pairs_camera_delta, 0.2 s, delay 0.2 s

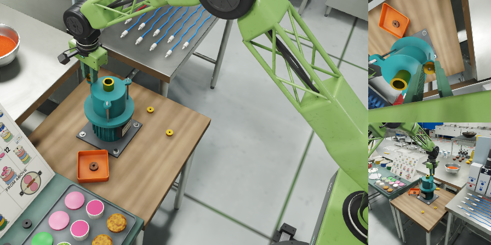R -297 -138 1286, -12 61 78, -81 -52 28, 23. Base. Camera 1190, 12 -61 -78

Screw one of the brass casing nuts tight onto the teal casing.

position x=+1 y=-1 z=+0 rotation rx=-0.1 ry=+0.3 rz=+0.4 grip=+11 | base forward=+0 left=+0 turn_left=+0.0
